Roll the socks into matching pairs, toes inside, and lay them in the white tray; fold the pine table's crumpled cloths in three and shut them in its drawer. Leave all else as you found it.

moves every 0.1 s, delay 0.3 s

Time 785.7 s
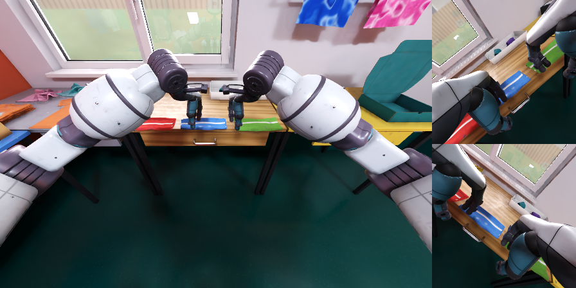C542 R518584380500600500484500599040t521527653i530588655m506588654e618575303 L477584382499600499482499402040t522472653i530412655m506412654e380573306 E500542

B484518500
B487514500
B491509500
L501500501500500500500 B495504500
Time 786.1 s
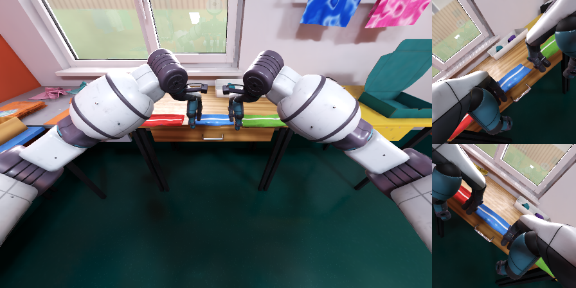C542 R518584380500600500484500599040t521527653i530588655m506588654e616575302 L477584382499600499482499402040t522472653i530412655m506412654e378573305 E500542

hold
hold
hold
hold
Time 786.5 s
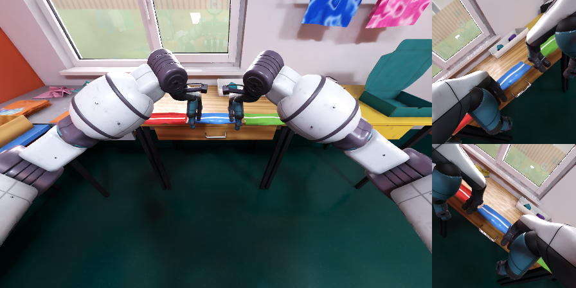C542 R518584380500600500484500599040t521527653i530588655m506588654e616575302 L477584382500600499482499402040t522472653i530412655m506412654e378573305 E500542

hold
hold
hold
R499504500503500500500t500502500i500498500m500499500
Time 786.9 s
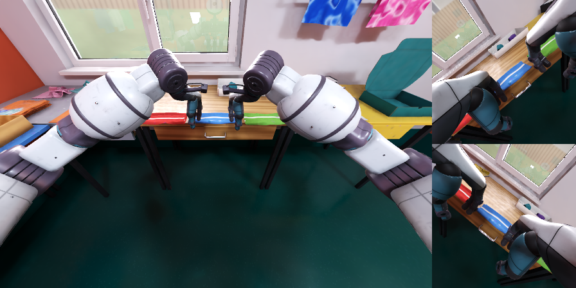C542 R518584380500600499484500599040t521527653i530588655m506588654e616575302 L477584382499600499482499402040t522472653i530412655m506412654e378573305 E500542

R497509500507501501500t500503500
R495515500510502502500t501507499i500496499m500498500
R493520501513502502500t500501500i499500500m500501500
R491524503517502502500i500500501m500499500
